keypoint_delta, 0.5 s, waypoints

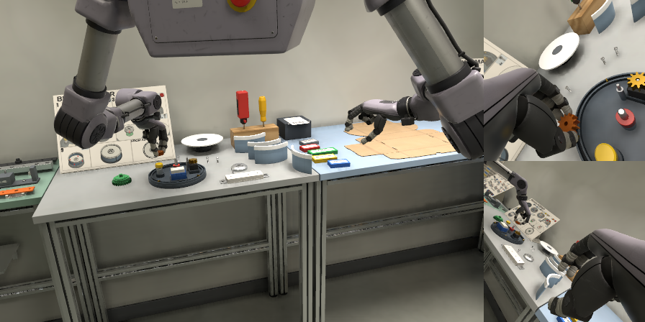R 307 326 1090, -42 83 38, -61 -56 56, 40, tips 15 19 124, 23 74 126, 5 75 125, -11 40 66, -27 37 60. L -309 417 1312, 0 100 0, -30 0 -95, 23, tips 14 -26 124, 22 -64 125, 5 -66 125, -12 -41 57, -28 -39 52. Base. Camera 503, -2 34 94, 100 6 0

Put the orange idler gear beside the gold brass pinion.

R500500500497497503503502498t500499500i500500500m500500500r500500500l500500500 L592495492505501514497501487t504476492i499510497m500513495r500499499l500499499 B500500500
